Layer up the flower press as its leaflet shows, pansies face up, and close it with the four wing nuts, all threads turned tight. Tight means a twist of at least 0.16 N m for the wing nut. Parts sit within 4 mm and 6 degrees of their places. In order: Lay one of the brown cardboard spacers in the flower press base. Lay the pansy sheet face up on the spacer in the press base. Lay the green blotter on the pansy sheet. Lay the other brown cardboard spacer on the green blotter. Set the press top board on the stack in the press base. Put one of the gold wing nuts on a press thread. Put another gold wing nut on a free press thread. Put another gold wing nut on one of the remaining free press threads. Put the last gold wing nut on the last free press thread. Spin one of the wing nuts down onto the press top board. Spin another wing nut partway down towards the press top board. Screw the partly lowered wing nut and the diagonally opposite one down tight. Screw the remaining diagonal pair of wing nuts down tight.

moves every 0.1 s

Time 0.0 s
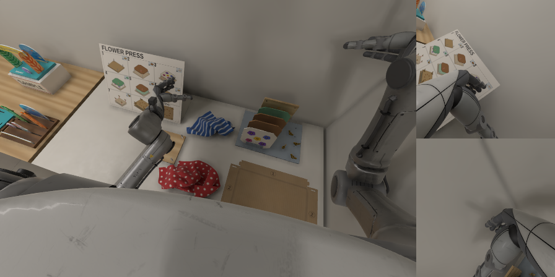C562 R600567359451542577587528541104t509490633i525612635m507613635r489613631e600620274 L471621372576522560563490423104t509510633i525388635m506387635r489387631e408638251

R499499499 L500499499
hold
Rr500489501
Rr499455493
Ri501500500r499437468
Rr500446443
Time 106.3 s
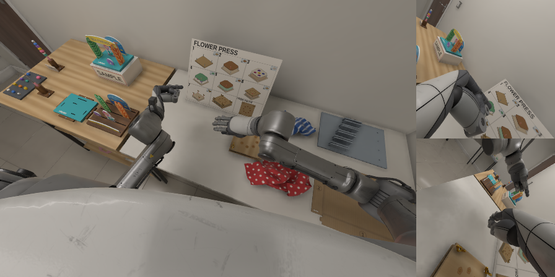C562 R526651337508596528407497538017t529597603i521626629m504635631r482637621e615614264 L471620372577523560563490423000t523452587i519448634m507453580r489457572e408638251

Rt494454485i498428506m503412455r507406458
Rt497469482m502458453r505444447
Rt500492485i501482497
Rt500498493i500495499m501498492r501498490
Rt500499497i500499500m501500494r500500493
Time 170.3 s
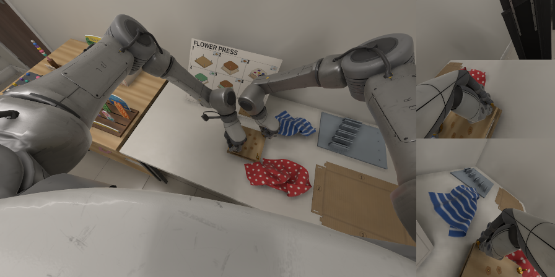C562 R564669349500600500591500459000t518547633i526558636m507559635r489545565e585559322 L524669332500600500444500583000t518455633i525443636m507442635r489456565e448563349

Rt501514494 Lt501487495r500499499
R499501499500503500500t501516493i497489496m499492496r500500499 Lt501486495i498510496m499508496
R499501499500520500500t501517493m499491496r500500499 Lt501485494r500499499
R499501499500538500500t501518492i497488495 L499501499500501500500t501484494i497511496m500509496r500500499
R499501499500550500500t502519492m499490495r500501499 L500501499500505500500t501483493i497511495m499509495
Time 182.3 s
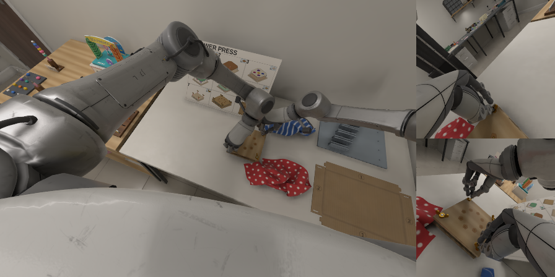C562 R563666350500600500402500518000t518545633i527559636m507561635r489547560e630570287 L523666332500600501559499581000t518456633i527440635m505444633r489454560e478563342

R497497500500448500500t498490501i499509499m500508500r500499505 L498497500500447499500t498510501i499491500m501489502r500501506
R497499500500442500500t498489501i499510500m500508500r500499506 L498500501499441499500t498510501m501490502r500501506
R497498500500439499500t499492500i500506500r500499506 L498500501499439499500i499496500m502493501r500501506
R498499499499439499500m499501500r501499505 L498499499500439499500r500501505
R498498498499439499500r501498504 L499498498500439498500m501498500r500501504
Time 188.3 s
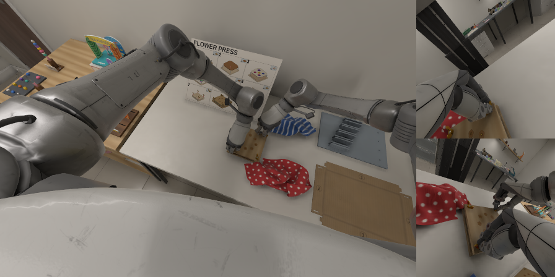C562 R563669350500600500409500458000t518547633i527553634m506562636r489546561e617577298 L523669332500600501537500593000t518454633i521438637m506450632r489454560e473565343

Rt503526486 Lt503473486
Rt503527486i497487494 Lt503473486
Rt503527486 Lt503473486
Rt501514494i499493497m499492496 L500501498500488499500t503473486
R500501499t500501500i501500500m499500500 L500501498500466499500t503473486
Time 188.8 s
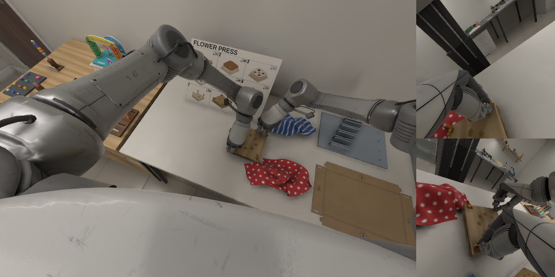C562 R563669350500600500409500458000t518546633i523555635m507562636r489546561e617577298 L523669332500600501527499596000t518454633i521439637m506450632r489454560e471566344

Rt500499500i500501500m500501500 L499500498499462499500t503473487
L499500499499478500500t503473487
R501501496500492500500t500500499i499501500m501500500 Lt503472487
R504500492500477500500t500500499m500500499 Lt503472487i500516493
R505500491500475499500t499496500i500506500m500503499r500500501 Lt503472487
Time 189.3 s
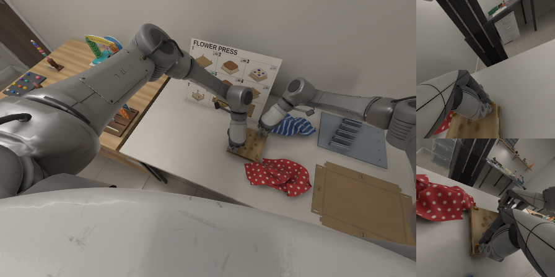C562 R564669348499600500416500446001t517544633i523556635m507566637r489546561e615577299 L523669332500600501500499600000t518454634i523443636m506449632r489454560e462567346

R503500495500486499500t499491501i501511500m500506498r500498505 Lt503472486
Rt498489501i502513500m500507499r500499506 Lt503472486
R499499499500499500500i502508501m500503500r500499506 Lt503472486
Rt499496500m500499500r500499505 L499501498t503472486
Rt500499500m500497500r500498504 Lt503472486
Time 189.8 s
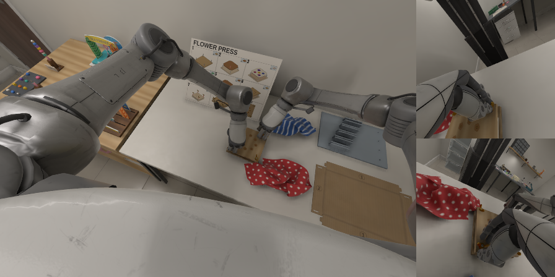C562 R565669347500600500424500435021t516533634i525569636m507571635r489545568e614577301 L523669332500600501499499600000t518454634i525443636m506449632r489454560e462566346

R499499498i500499500 Lt503472486
R500500496r500500502 Lt503472486
R500500496t501504500i500496500m500497500 Lt503472486
Rt501505500i500495500m500495500 L500501499499500500500t503472486
R499500499500501500500i500494500m500495500 Lt503472486
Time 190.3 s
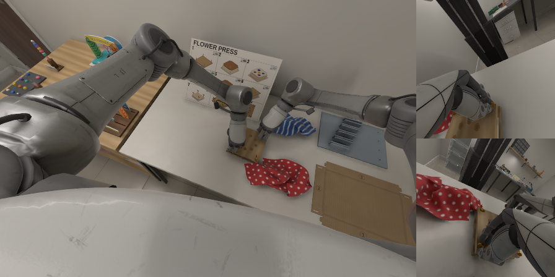C562 R565669346500600500424500436015t516535634i525566636m507567635r489544571e614577300 L523669332500600501499499600000t518454634i525443636m506448632r489454560e461566346

Rt501504500i500494500m500495500 Lt503472486
R499499499500502500500t501504500i500494500m500495500 Lt503472486
R499499499500504500500t501504500i500494500m500499500 Lt503472486
R499499499500511500500t501504500i500494499m500500499 L499501498t503472486
R498499499500522500500t500500499i500498499m500498499 Lt503472486
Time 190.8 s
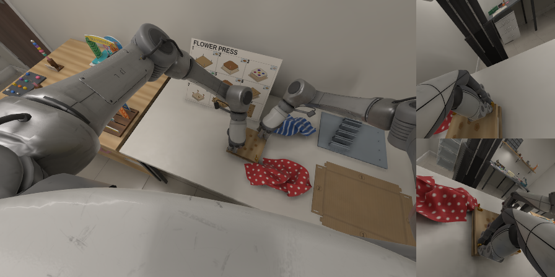C562 R565670346500600500418500442004t517540635i526557636m507564636r489544571e616577299 L523669332500600501499499600000t518454634i525443636m506448632r489454560e462567346

R498499499501535500500t501511496i499495498m499491497r500500498 Lt503472486
R498500498501546500500t502522491i498492496m499485494r500500497e528498472 Lt503472486
R498499499501547500500t504531486i497487494m498481491 Lt503472486
R498499499500542500500t504531486i497491495r500500497 Lt503472486
R498499500500529501500t503530486r500500497 Lt503472486
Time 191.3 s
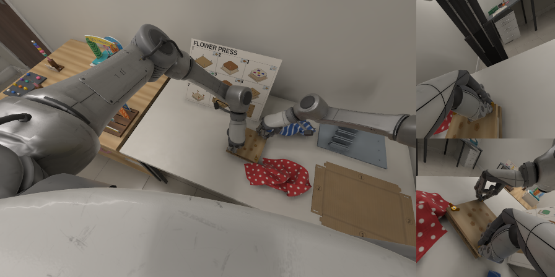C562 R564670346501600500401501511001t517540634i525551633m508564636r489544568e629575286 L523670333500600501499499600000t518454634i525443636m506448632r489454560e461567346

R498499501501514501500t504530487i498493497r500500497 Lt503472486
Rt504530486r500501497 Lt503472486
Rt503530486r500501497 Lt503472486
R499499500t503530486m498481490r500501497 Lt503472486
R499499500500510500500t503530486r500501497 Lt503472486
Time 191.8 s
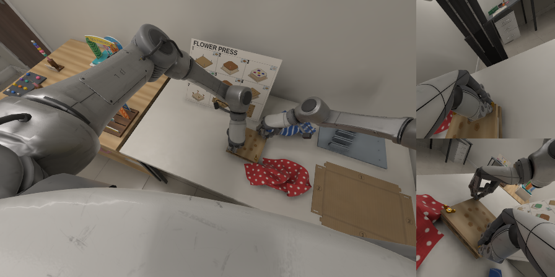C562 R564670346500600500403500524001t517540634i525551633m506564636r489545563e631574284 L523670333500600501499499600000t518454634i525443636m506448632r489454560e461567346

R498499500500527500500t503530486 Lt503472486
R498499501501536499500t503530486r500501498 Lt503472486
R497499501501536500500t503530487 Lt503472486
R495499501500532501500t503530487r500501499 Lt503472486
R498499501500523500500t503530487 Lt503472486
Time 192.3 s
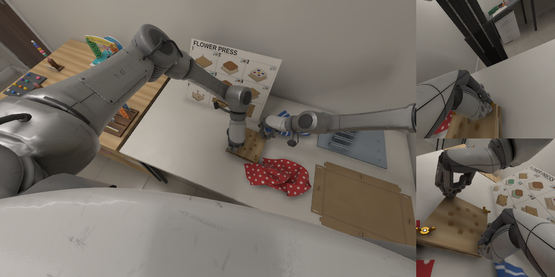C562 R563670346499600500431500572001t517539634i524550633m504563636r489546560e629559292 L523670333500600501499499600000t518454634i525443636m506448632r489454560e461567346

Rt503531486i498495497m501483491 Lt503472486
Rt503531486 Lt503472486
Rt503532486m501482491 Lt503472486
Rt502531486 Lt503472486
R497499500500492500500t502531486 Lt502478489i498511495m500504497r500500501
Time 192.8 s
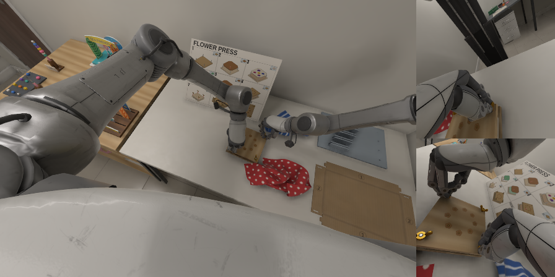C562 R564670346500600500434500575001t517540634i524551633m507563636r489547560e626553297 L523670333500600501499499600000t518454634i525443636m506448632r489454560e461567346

R498500500500479499500t502531486e520543466 Lt500494496i500499499m500494500r500502505
R500499499500472499500t502531486m498484492 L501500498t498509500i500494499m501488502r500500507
R501499499500472501500t502530486i499492497 L501499498499501500500t498514502i501491500m500486503r500502509
R500499499501482501500t501528487i498490496 L502499500499503500500t497515502i500490500m501488503r500501506
Rt501527487i497489495 L502499503500505500500t498513501i500493500r500502504
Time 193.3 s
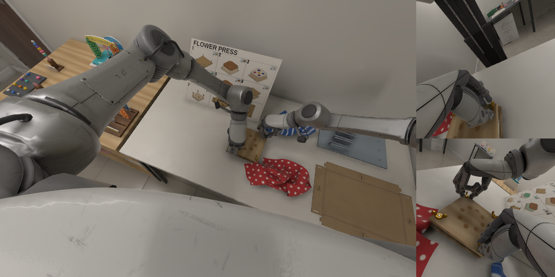C562 R564670346500600500410500543000t517543633i526554634m506560635r489547560e632571283 L523670332500600500501500600016t516465634i526434635m507434635r489456570e462567346

Rt501526487i496488494 Lt499505500i500498500
Rt501526488 Lt500499500
Rt501526488i497487494
Rt500526488
Rt500526488m500487493
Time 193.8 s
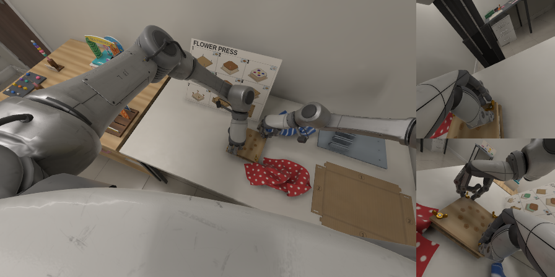C562 R564670346500600501410500543000t517543633i523555634m506560635r489547560e632571283 L524670333500600500504500600021t515468635i526431635m507431636r489457571e463567346

Rt500526488 Lt500499500
Rt500526488
Rt500526488
Rt500526488
Rt499526488 L500500499t500499500m500501500
Rt499526488 Lt501496500i500503500m500504500
Rt499526488 L499500499500501500500t501494500i500505500m500506500
Rt499526488 L499500499m500506500
Rt499526488m499488493 L499500499500501499500t501495500i500505500m500506500
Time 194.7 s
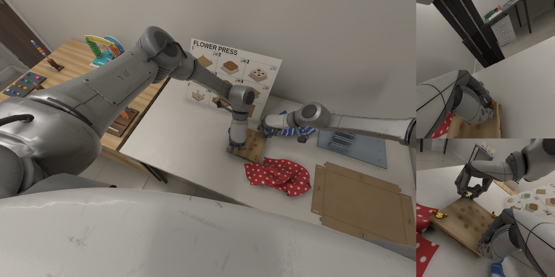C562 R564670346500600501410500543000t517543633i523555634m507560635r489547560e632571283 L524670333500600500505500600012t516463635i526435635m507436636r489457571e464568345

Rt499526488 L499500499500502499500t501495500i500505500m500506500
Rt498526488 L498499499500504500500t500500499i500505500m500506500
Rt498526488 L498499498500516500500t500498499i499501499m499501499
Rt498526488 L498500498501533500500t502485495i498506498m499505497r500499498
Rt498526488 L499499498501544500500t503474490i497511495m499509494r500500497
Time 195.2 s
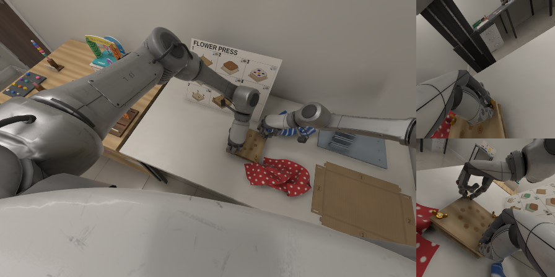C562 R564670346500600501410500543000t517543633i523555634m506560635r489547560e633571283 L524670333501600500522500598005t516462634i526438636m507443635r489457571e470567344

Rt498526488 L499499497500547501500t504469487i497515494m499511494r500500497
Rt497526488m499488494 L498499496500536501500t504469486i498519492m499508495r500500497
Rt497526488 L498499496500518501500t503470487i498521492m500504498r500500497
Rt497526488i499486493 Lt503470487i498519493r500500497
Rt497526488 L498499498500502500500t503470487m500502499r500500497
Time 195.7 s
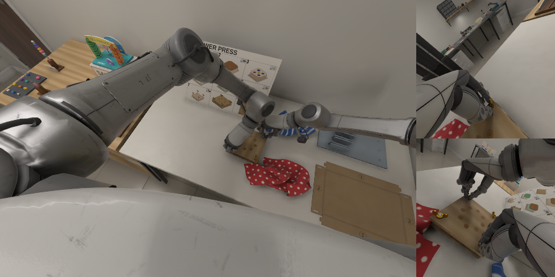C562 R564670346500600500410500543000t517543633i524554634m506559635r489547560e632571283 L524670333500600500570500571001t517460634i525435636m506451631r489457566e481565340

Rt497525488i497487494 Lt503470486i498520492r500499497
Rt496524489i494490496m500488494 Lt503470486i498520492r500499497
Rt496524489i495489495 Lt503471487i498519493r500499497
Rt496524489i497486494 Lt502471487m500503498r500499498
R499500500500499500500t496525489 L499499497500497500500t502471487r500499498
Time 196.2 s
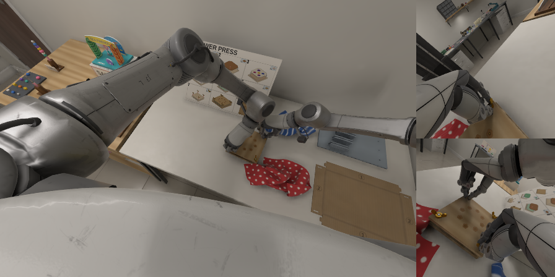C562 R564670346500600500410500543000t518545633i526553634m507558635r489547560e632571283 L524670333500600500570500571000t517459634i525435636m506450631r489455561e481565340

R500500500500492500500t496525489i495488494 L499499498500478500500t502471487i497521492r500498499
R500500500500487500500t497518493i497491496m499492496 L499500500500461499500t501479492i498515495m500503499r500499499
R499500500501491500500t499505498i500497499m500498499 L499500501500457499500t500494498i499503499m500502499r500500501
R499500500501496500500t500499500i502499500m500501500 L498499501500464500500t500501500i500496501m500502499r500501501
R500499499500497500500i501500499m500502500 L498498501500477500500t500501500i500493502m499502499r500501501
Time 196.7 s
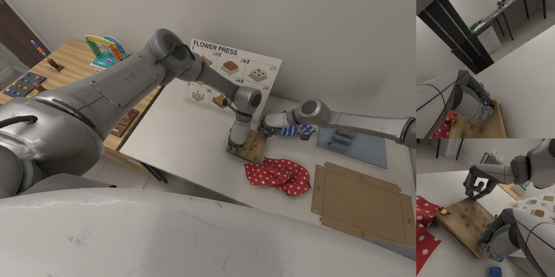C562 R564670346500600500405500531000t518544633i526555635m507558635r489547560e632573284 L524670333500600500521500598001t517460634i525439635m507446632r489454561e468568344

R500496498500496500500t500499500i500500499m500502500 L499496501500489499500t500501500i500494502m499502499
R500491499500496500500t500498500i500500499m500502500 L499491500500493499500i500496500m499501498
R500485499500496500500t499496499i500502499m500504500 L498485499500495500500t500502499i500496499m500499498
R499480499500497500500t499492500i500510500m500507500r500498504 L498480499500497500500t499506499i500494499m501489501r500501503
R499480499t498491501i500512501m500508501r500499505 L499480499t499506500i500496499m501486503r500501506
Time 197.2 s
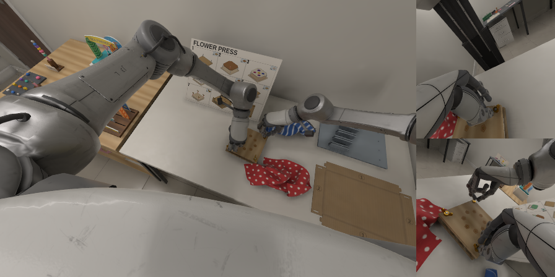C562 R564664346500600500403500524004t517540632i526559634m507563634r489546561e632570284 L524664333500600500508500600010t516463634i525431636m506444631r489455562e463564346

R499487499r500499506 L499487499i500499500m500489504r500501506
Rr500499506 Li500502500m500494503r500501506
Ri499502500r500499505 Lr500501504
Rr500499504 Li500502500
Lm500499500
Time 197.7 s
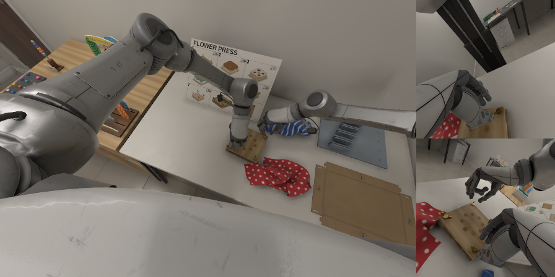C562 R564661346500600500403500524019t516533634i526568635m507568635r489544569e633568284 L524661333500600500508500600020t516467634i525431636m507432635r489457570e462562347

Lr500500501
L498499499
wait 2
R499497499 L498498499
R498489499 L498490499
R498480499 L499481499
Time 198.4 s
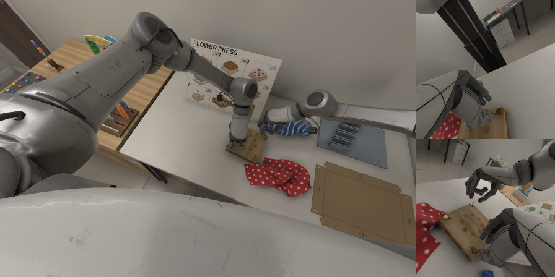C562 R564660346500600500403500524019t516533634i525569635m507568635r489544571e633567284 L524660333500600500508500600020t516467634i525431636m507431635r489457571e461561347

R499475499 L499476499
R499477498 L499477499
R499485499 L499485499
hold
L499499499
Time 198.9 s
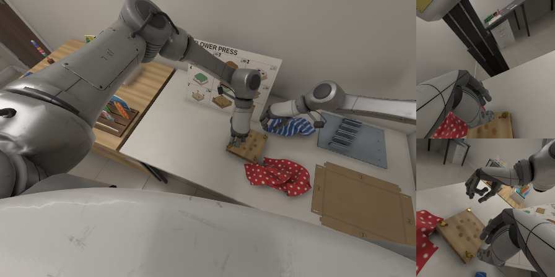C562 R564651346500600500403500524019t516533634i525569635m507568635r489544571e635560284 L524651333500600500508500600020t516467634i525431636m507431635r489457571e460554349

hold
B500500499
B500502492
B499505479
B499509464
